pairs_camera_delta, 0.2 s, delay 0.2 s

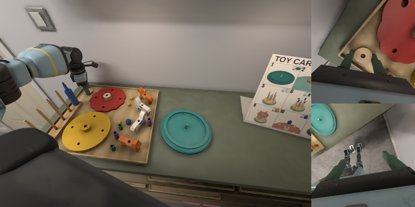R 303 82 91, 0 70 72, 92 28 -27, 110. L -388 -77 723, 0 70 72, 39 66 -64, 51. Base. Head 23 46. Camera 486, 0 -70 -72

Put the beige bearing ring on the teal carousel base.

L: position x=+13 y=-18 z=-27 grip=-11
